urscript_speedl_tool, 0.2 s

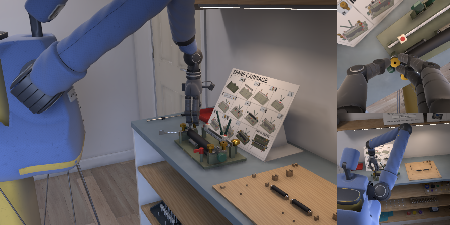R 85 502 1481, 0 100 1, -29 1 -96, 13, tips 0 -18 176, 15 19 177, -15 16 178. Base. Camera 597, -1 30 95, 100 5 0

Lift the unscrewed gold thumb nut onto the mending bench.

speedl(in_tool([-0.005, 0.001, -0.004, 0.00, 0.00, -1.81]), a=5)
rq_move(255)
set_thumb([0.000, 0.000, 0.000])
set_index([0.000, 0.000, 0.000])
set_middle([0.000, 0.000, 0.000])
set_base([0.000, 0.000, 0.00])
